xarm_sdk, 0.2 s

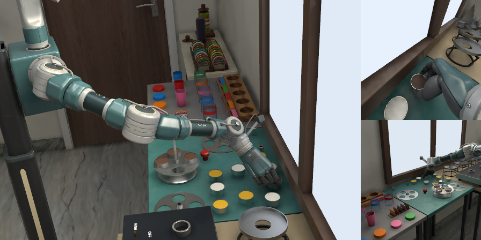R 679 -484 831, 47 0 -88, 0 -100 0, 28, tips 15 16 124, 15 74 126, 7 44 72, -10 40 64, -21 39 58. Base. Camera 23 -1631 1745, 26 85 -46, 94 -34 -9
arm.set_servo_cartesian([678.8, -483.6, 830.7, -179.8, -27.9, -0.2])
arm.set_gripper_position(250)
arm.move_thumb(15.0, 15.6, 124.3)
arm.move_index(14.8, 74.0, 125.5)
arm.move_middle(6.5, 43.6, 71.8)
arm.move_ring(-9.9, 40.3, 64.0)
arm.move_little(-21.1, 39.0, 57.8)
base.move(0.0, 0.0, 0.0)

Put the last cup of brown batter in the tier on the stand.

arm.set_servo_cartesian([674.3, -481.2, 837.4, -180.2, -27.9, 0.0])
arm.set_gripper_position(117)
arm.move_thumb(15.9, 29.3, 122.4)
arm.move_index(16.9, 61.1, 122.6)
arm.move_middle(6.5, 43.6, 68.9)
arm.move_ring(-9.9, 40.3, 61.1)
arm.move_little(-20.1, 39.6, 54.9)
